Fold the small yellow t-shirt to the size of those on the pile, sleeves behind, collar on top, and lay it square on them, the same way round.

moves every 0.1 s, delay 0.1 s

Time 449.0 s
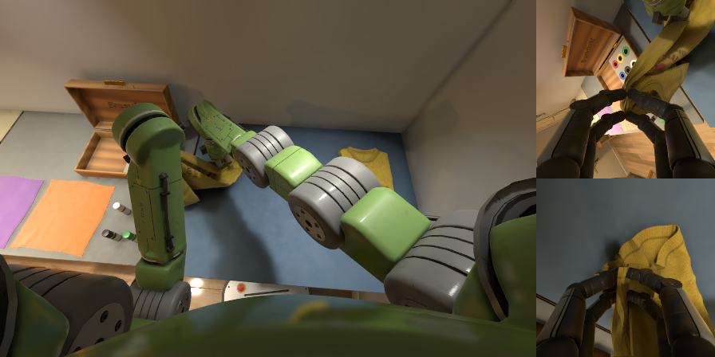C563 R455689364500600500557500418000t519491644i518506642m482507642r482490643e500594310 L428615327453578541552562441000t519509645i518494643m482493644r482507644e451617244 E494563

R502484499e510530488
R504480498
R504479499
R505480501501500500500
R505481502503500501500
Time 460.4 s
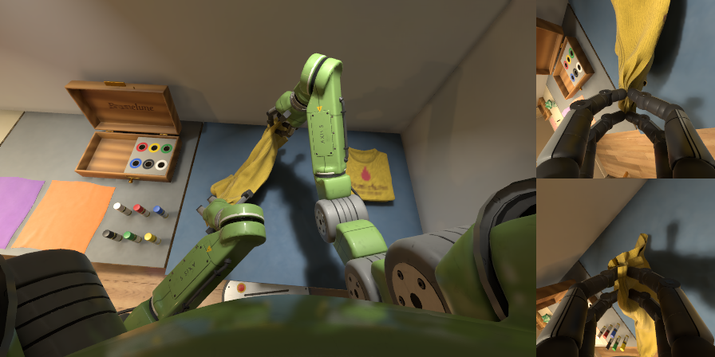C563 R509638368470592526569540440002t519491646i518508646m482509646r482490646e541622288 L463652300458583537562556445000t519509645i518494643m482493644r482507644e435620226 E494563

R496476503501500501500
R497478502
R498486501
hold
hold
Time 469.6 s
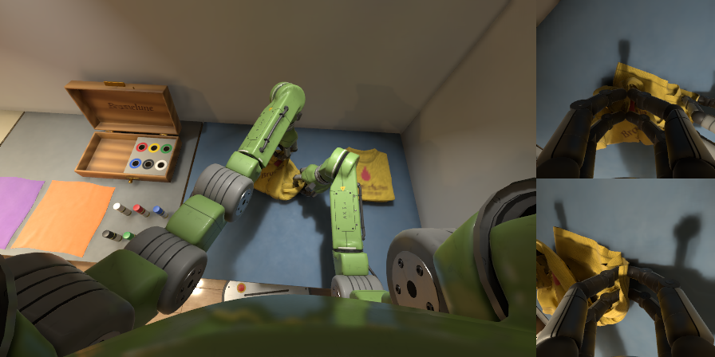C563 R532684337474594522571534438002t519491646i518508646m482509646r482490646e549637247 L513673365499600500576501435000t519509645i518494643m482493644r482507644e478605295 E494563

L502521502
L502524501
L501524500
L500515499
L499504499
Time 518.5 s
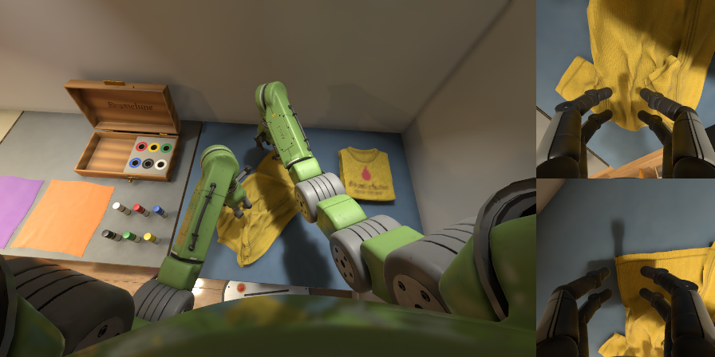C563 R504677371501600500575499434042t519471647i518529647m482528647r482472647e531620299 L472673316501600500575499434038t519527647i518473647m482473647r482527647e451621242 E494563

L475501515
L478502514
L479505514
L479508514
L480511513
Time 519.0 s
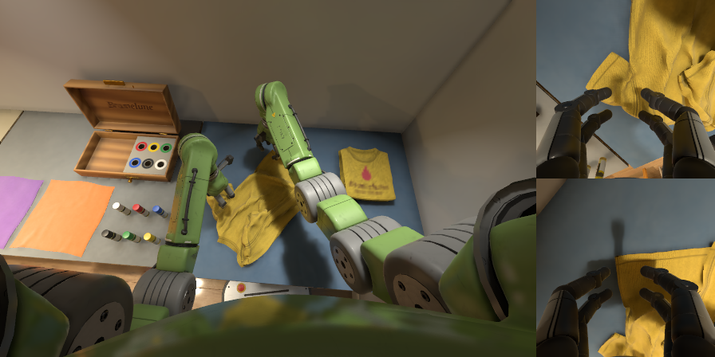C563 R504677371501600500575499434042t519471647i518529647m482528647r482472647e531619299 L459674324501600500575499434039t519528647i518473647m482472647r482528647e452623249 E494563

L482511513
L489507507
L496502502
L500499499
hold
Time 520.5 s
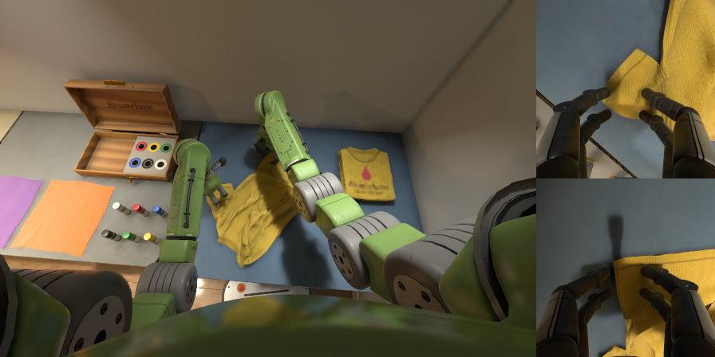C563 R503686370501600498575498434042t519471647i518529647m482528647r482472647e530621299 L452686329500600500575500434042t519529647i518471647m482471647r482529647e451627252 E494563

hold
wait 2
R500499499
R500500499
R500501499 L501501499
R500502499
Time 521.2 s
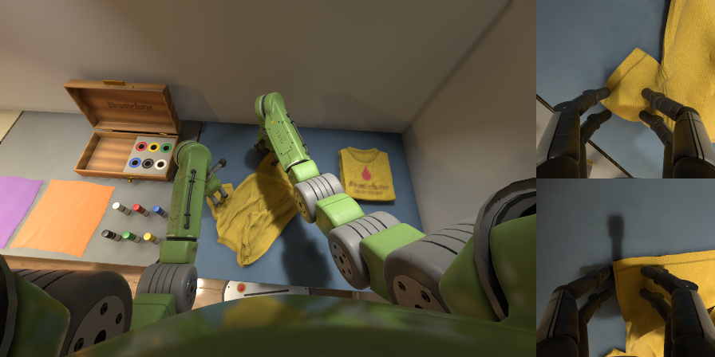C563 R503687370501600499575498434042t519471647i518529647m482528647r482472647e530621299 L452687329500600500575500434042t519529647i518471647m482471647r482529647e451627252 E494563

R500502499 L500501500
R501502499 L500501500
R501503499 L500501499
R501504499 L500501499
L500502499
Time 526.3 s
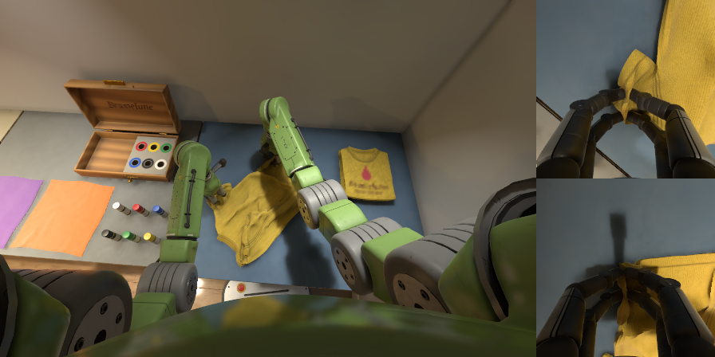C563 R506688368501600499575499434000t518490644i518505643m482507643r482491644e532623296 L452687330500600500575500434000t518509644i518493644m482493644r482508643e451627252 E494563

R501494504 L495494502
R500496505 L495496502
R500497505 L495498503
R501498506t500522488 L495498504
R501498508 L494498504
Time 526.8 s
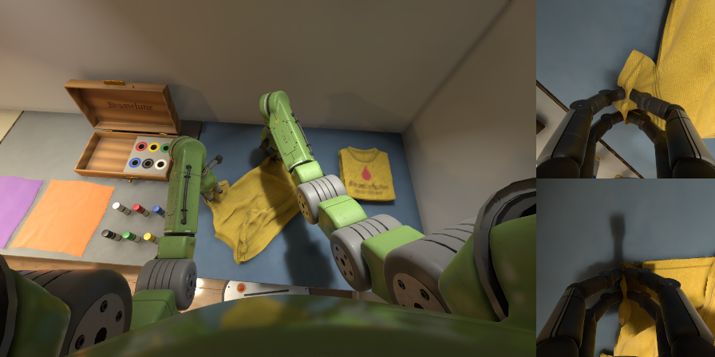C563 R506685371501600499576499435000t518490644i518505643m482507643r482491644e532621299 L449685331500600500575500434000t518509644i518493644m482493644r482508643e451626254 E494563

R500498508 L494498503
R500498509 L493498503
R501498509 L493498504
R501498510 L493499504
R501498511 L493500504
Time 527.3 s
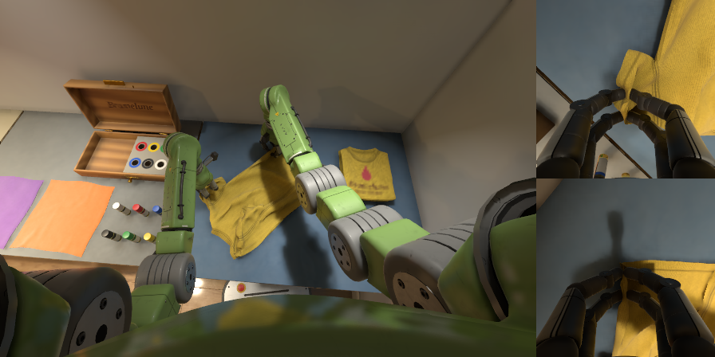C563 R507685376501600499576498435000t518490644i518505643m482507643r482491644e531618303 L445684334500600500575500434000t518509644i518493644m482493644r482508643e450626257 E494563

R500498513 L492499505
R500499512 L492499504
R500499507 L495499502
hold
R501499499
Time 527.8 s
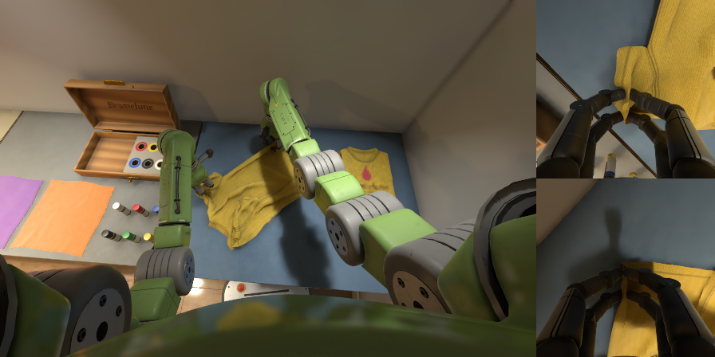C563 R507685382501600498576498435000t518490644i518505643m482507643r482491644e530612309 L441684336500600500575500434000t518509644i518493644m482493644r482508643e449625259 E494563

hold
hold
L500500499
hold
hold
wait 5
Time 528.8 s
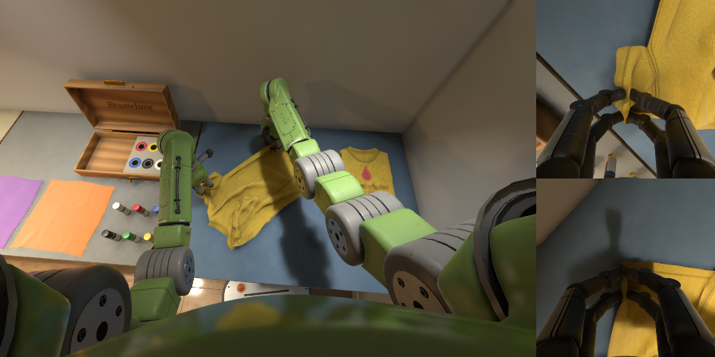C563 R507685382501600499576499435000t518490644i518505643m482507643r482491644e530612309 L441684336500600500575500434000t518509644i518493644m482493644r482508643e449626259 E494563

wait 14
L500498499
R502496498501501501500 L502493497500501501500
R503494497502501502500 L504487495501501502500
R503493496502501502500 L505484494502501502500
R503493496502501502500 L505485493502501502500
R504493496502501502500 L505486492502501502500
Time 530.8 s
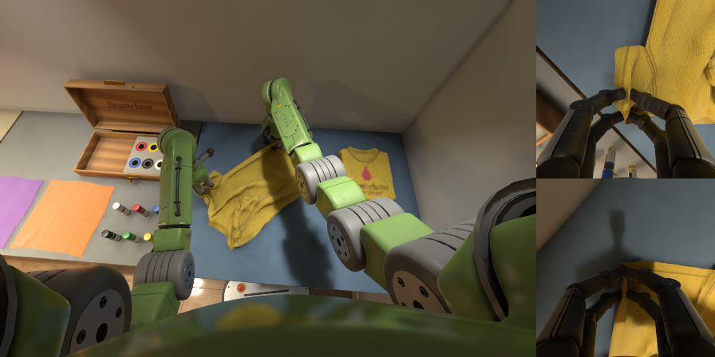C563 R507683381499600501575502434000t518490644i518505643m482507643r482491644e531615307 L443680335498600502575503433000t518509644i518493644m482493644r482508643e450625257 E494563

R504495496502501502500 L505488492502501502500
R504495497502502501500 L506490493501501502500
R504496496502502501500 L507490492501502502500
R504496496502501502500 L507492491502502502500
R504497495502501502500 L507493491503501502500
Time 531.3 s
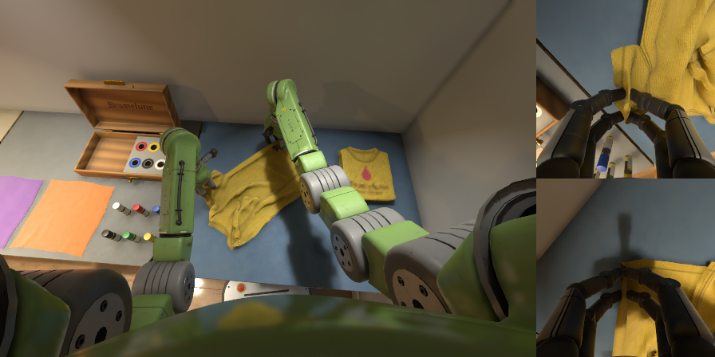C563 R509680380496600505573507432000t518490644i518505643m482507643r482491644e533618302 L446673331494600505573508432000t518509644i518493644m482493644r482508643e451624252 E494563

R504496495502501502500 L508495490502501503500
R504496495502501502500 L509495489502502503500
R505497494502501502500 L510495488503502503500
R505498494502501502500 L510496488503502503500
R505498494502501502500 L510497488503502504500
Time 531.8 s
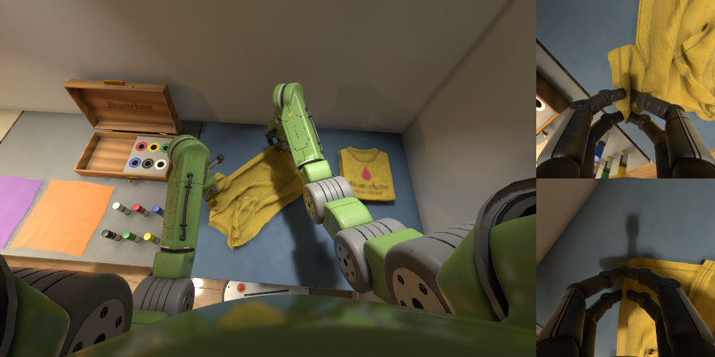C563 R511678378492599509571512431000t518490644i518505643m482507643r482491644e536622297 L450670326489599511570515430000t518509644i518493644m482493644r482508643e451624244 E494563

R505498494502501503500 L511497488503502504500
R505499494502501503500 L511497488503502503500
R505499494502501502500 L510498488503502503500r500470482
R505500495502500502500 L510501489503502503500
R505500495502500502500 L510503489502502503500
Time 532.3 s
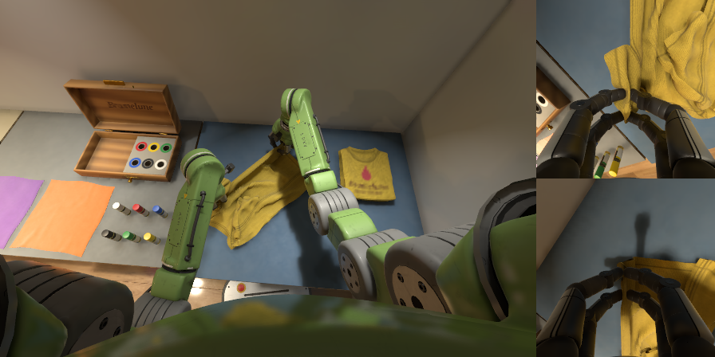C563 R513678375488598513569518430000t518490644i518505643m482507643r482491644e539626292 L456669320483597517566524429000t518509644i518493644m482492644r482508643e450624236 E494563

R505501495502501501500 L509504489502501503500i500530481
R505501495502501501500 L509505489503501503500
R505502494502500502500 L509506489503502503500
R504502494502500502500 L510507489502502503500
R505502495502501502500 L509508490502501503500
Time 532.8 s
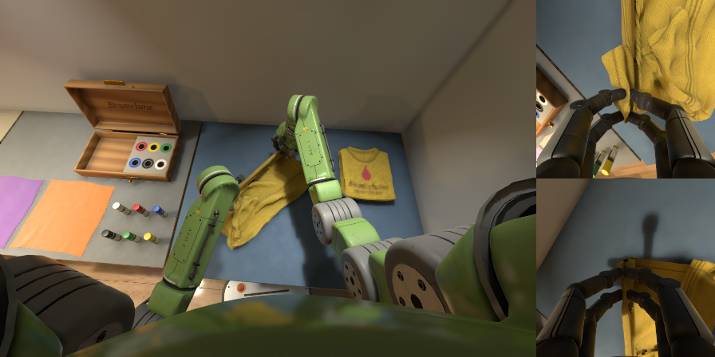C563 R516679372485597517568523431000t518490644i518505643m482507643r482491644e541629287 L461671315478595523562532428000t518509644i518493644m482492644r482508643e447624230 E494563

R505502495502501502500 L509508490503501503500
R505503494501500502500 L509508490503502503500
R505503495501500502500 L508508490502502503500
R505503495502501502500 L508508491502501503500
R505504495502501502500 L508509491503501502500
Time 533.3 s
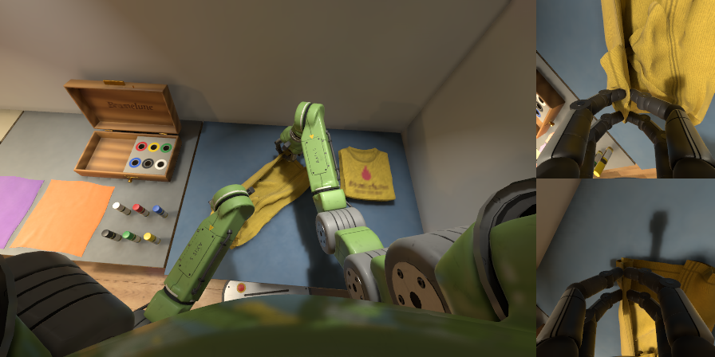C563 R518680370481596520567527431000t518490644i518505643m482507643r482491644e543631282 L466676310473592528558539428000t518509644i518493644m482492644r482508643e443625227 E494563

R504505494502501502500 L507509491503501502500
R504505494502501502500 L507510491502501503500
R505505494502500502500 L507511492502501503500
R505505495 L507510493502501502500
R503503497501500501500 L504506495501501501500
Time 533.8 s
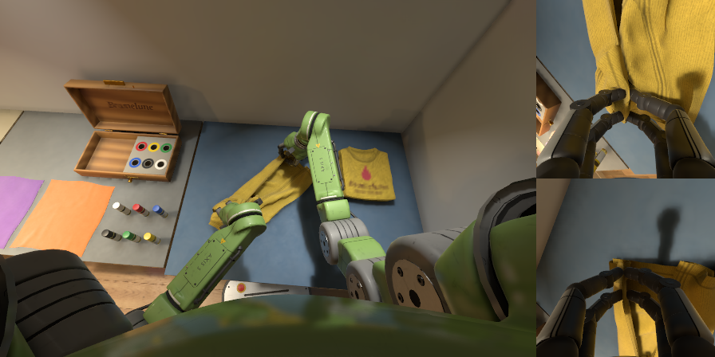C563 R520683367478595524565532431000t518490644i518505643m482507643r482491644e545634277 L469681306469589533554545429000t518509644i518493644m482492644r482507643e439626227 E494563

hold
R500500499
hold
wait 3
L500499498
hold
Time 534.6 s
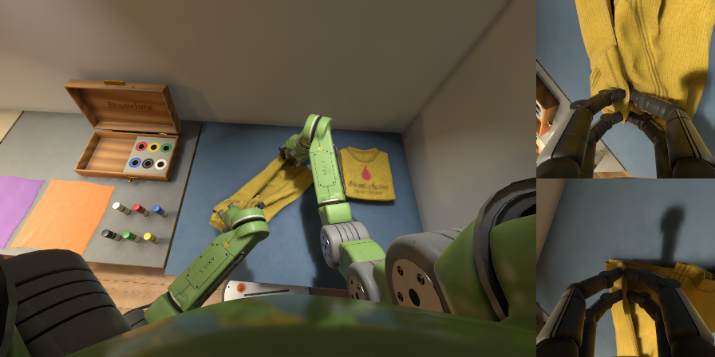C563 R521684367477594525564533431000t518490644i518505643m482507643r482491644e545634276 L470683305468589534553546429000t518509644i518493644m482492644r482507643e438626227 E494563

hold
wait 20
R500501500 L498501500
R499502500 L497502501501500501500
R498502500 L497503501
R498502501500501499500 L498503501
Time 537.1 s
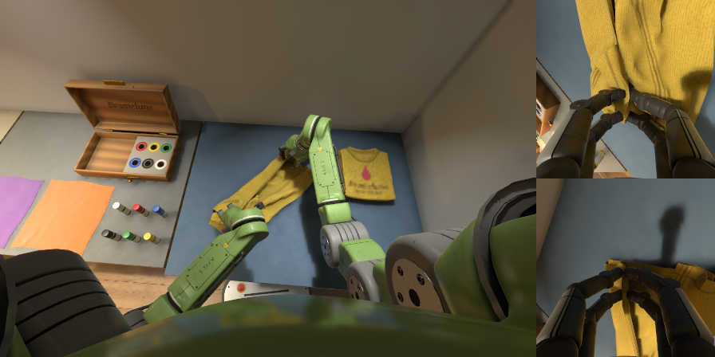C563 R521685367477594524564533431000t518490644i518505643m482507643r482491644e545634276 L470684306467588534553547429000t518509644i518493644m482492644r482507643e438626227 E494563

R499503501 L498502501
R499502501 L497502501
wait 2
L500500499
hold
Rt500519490i500476486m500474485r500529484 Lt500482491i500527484m500528484r500473485
Rt500515493i500481490m500480489r500523488 L500499499t500487494i500521489m500522489r500479490
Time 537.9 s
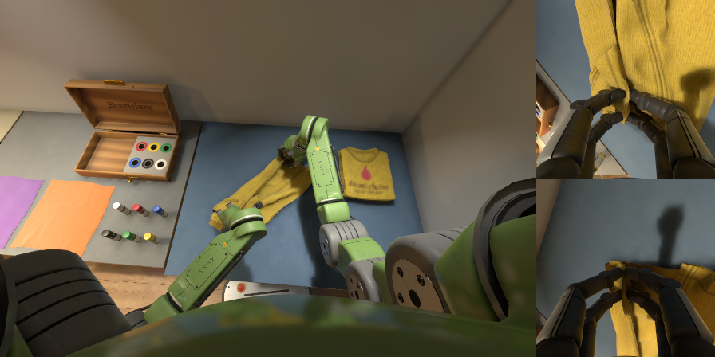C563 R520686368478594525564533430000t518490644i518505643m482507643r482491644e545634276 L469685307467588535553547430000t518509644i518493644m482492644r482507643e439627227 E494563

R500499499499500500500t500513494i500484492m500482491r500520490 Lt500489495i500519490m500519490r500482491
Rt500509496i500490495m500488494r500514493 L500499499t500493497i500513494m500514493r500488494
R501498500t500501500i500502501m500499500r500502499 L500498499t500501501i500501500m500502499r500499500
Rt500492502i500512503m500510503r500491502 Lt500509502i500489502m500490501r500510502
Rt500493502i500512503 Lt500507503i500490503m500491502r500509503
R500498499t500487502i500517503m500515503r500486502 L500498499t500512502i500484502m500485502r500515502
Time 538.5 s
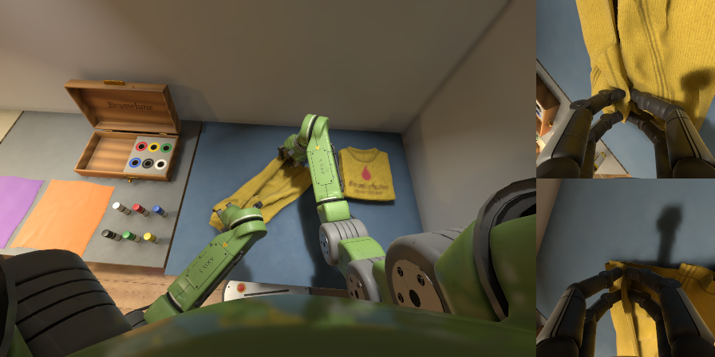C563 R520686368478595524564532430004t518489645i518508644m482509644r482490645e545634277 L469684307467588534553547430004t519511645i518491645m482491645r482509644e439626227 E494563

Rt500497501i500506502m500505501r500495501 Lt500504501i500494501m500495501r500506501
Rt500494500i500507500m500507500r500493500 Lt500507500i500493500m500493500r500508500
R500499499i500503500r500496500 L500499499r500504500
R500498499 L500498500t500505500
L500498500t500504500
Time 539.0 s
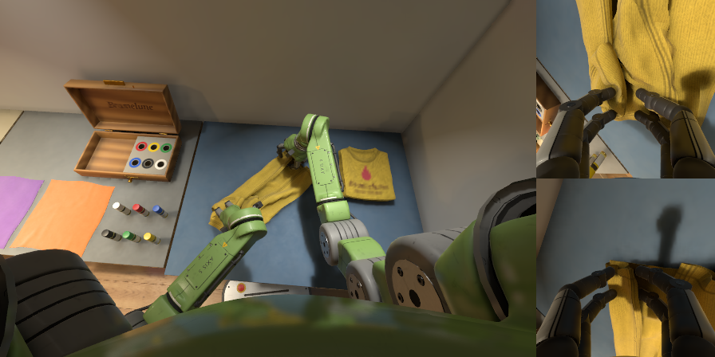C563 R520685368478595524564532430029t518477647i518522647m482522647r482478646e545634277 L469684306467588534553547430029t519522647i518478647m482478646r482523647e439626227 E494563

hold
hold
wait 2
Lt499500500
R500496499t500498500i500503500m500502500r500498500 L502496498500500499500t500502500i500498500m500498500r500502500
R502489498498501499500 L504490496499500498500
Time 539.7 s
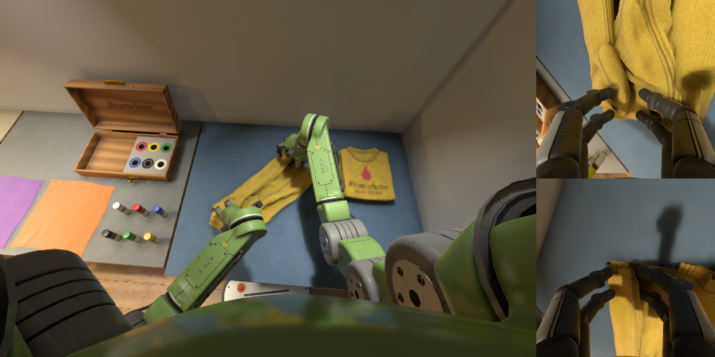C563 R520685368478595524564532430032t518476647i518523647m482524647r482476647e545634277 L469683307468588534553547430033t518525647i518476647m482476646r482524647e439626227 E494563

R503485497497502498500i500502500 L506486495t500501500
R503484497497502498500 L507485495498500499500e501499503
R503485497497502497500 L507485495498500498500t500499500e502501503
R503485497496502497500e499496505 L507485495498500498500e501498503
R503485496496502498500e499496508 L507485495498500498500
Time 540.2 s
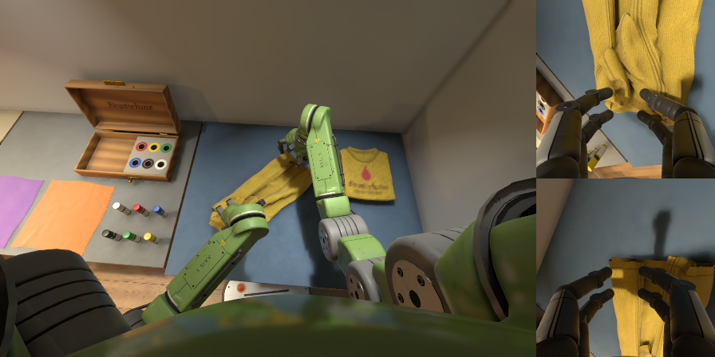C563 R522677366483597520563526426036t518474647i518526647m482526647r482474647e544632279 L472676304471590532554543428036t518527647i518474647m482474646r482526647e439626227 E494563

R503485497496502498500e499494507 L507485495498499498500e501498502
R503488498e499496505 L505489496e502497503
R501494498e499497503 L502495498e501498502
hold
hold
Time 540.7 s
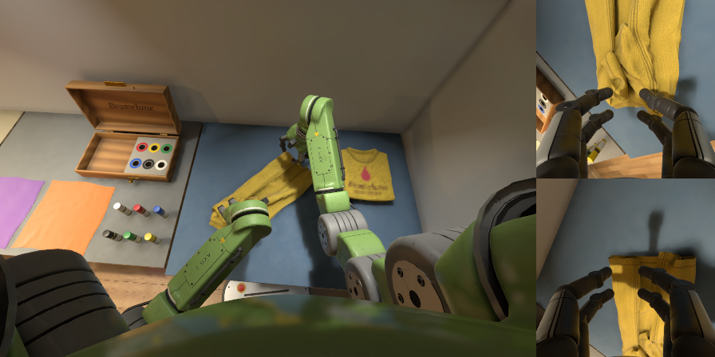C563 R523673365485598516561522424036t518474647i518526647m482526647r482474647e544631282 L475672303473591530556541428036t518526647i518474647m482474646r482526647e439625228 E494563

hold
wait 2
B501505492
B505514476
B509524458
B511531447
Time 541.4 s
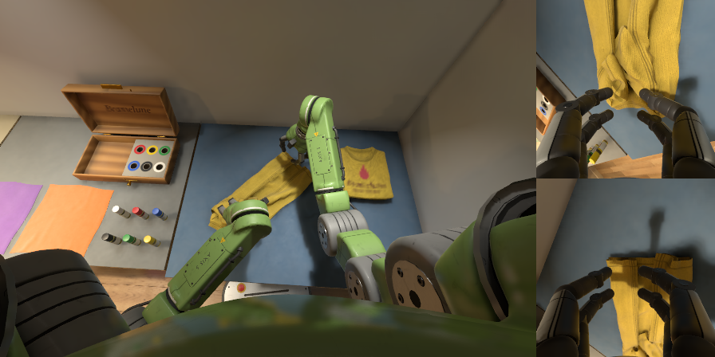C563 R522673365485598516561522424036t518474647i518526647m482526647r482474647e542631282 L474672303472591530556541428036t518526647i518474647m482474646r482526647e437625229 E494563

R496500501500500499500 B511532445
R498499500 B510529451
B507521464
B504510482
hold
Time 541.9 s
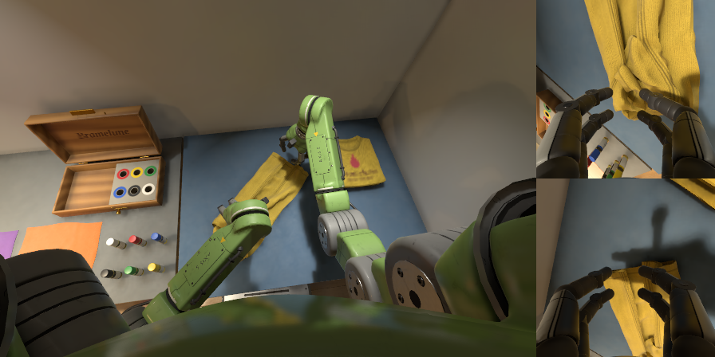C563 R524673365486598516562521424036t518474647i518526647m482526647r482474647e546631282 L476672303473592530556540428036t518526647i518474647m482474646r482526647e442625228 E494563

hold
hold
hold
hold
hold
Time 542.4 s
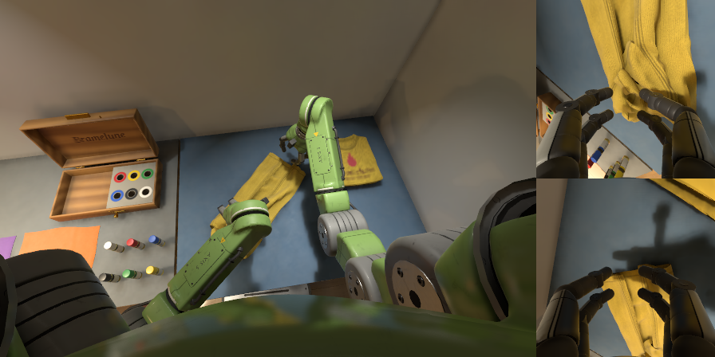C563 R523673365485598516561521424036t518474647i518526647m482526647r482474647e543631282 L474672303472591530556541428036t518526647i518474647m482474646r482526647e438625229 E494563

hold
hold
hold
R506498494499505499500t500499500i500501500m500502500r500498500 L501497513497505499500t500501500i500498500m500498500r500502500
R511497490497511499500t500497500i500503500m500503500r500497500 L500494528494509497500t500503500i500497500m500497500r500503500
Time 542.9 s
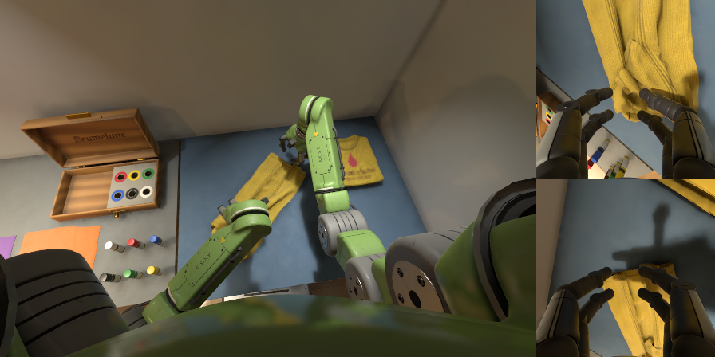C563 R523673365486598516562521424036t518474647i518526647m482526647r482474647e544631282 L475672303472591530556541428036t518526647i518474647m482474646r482526647e439625229 E494563

R512498489496513498500 L500493533493510496500
R512499490496513498500 L501494532493511496500
R511498490496513498500 L503494531493511496500
R510498490496513498500 L504495531493511496500
R509499491496512498500 L505496530493511496500
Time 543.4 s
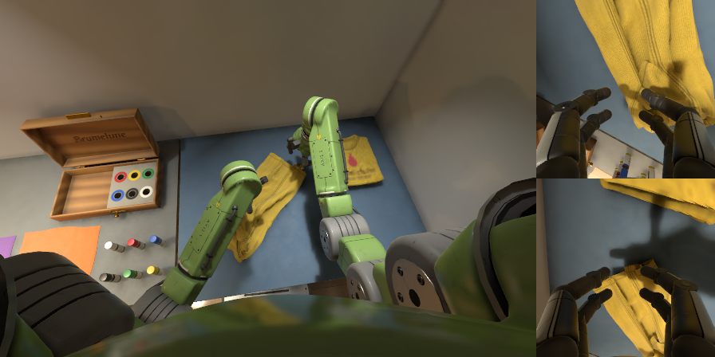C563 R529672360492599512543514411042t518471647i518529647m482529647r482471647e545631279 L476669319484596521543526414042t518529647i518471647m482471646r482529647e450626240 E494563

R508499491496512498500 L506497529494510496500
R507499492496513499500 L507497528494510497500
R506499493496513499500 L508498527493511497500
R505500494495513498500 L508499527493511496500
R503500494495513498500 L509499526494511496500
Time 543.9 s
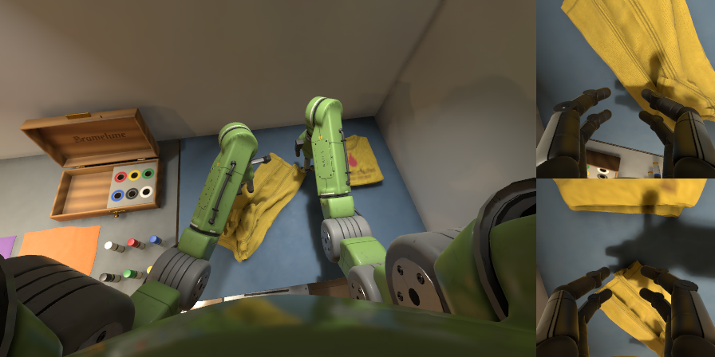C563 R534672355496600506520507402042t518471647i518529647m482529647r482471647e545631278 L479668335493599510525511404042t518529647i518471647m482471646r482529647e457623259 E494563

R502499495496512498500 L509499525494511496500
R501499496497513498500 L510499523495512497500
R500500497498514499500 L512500522497514498500
R500502497499514500500 L513502522499516499500
R500503497499515501500 L515504522500517500500
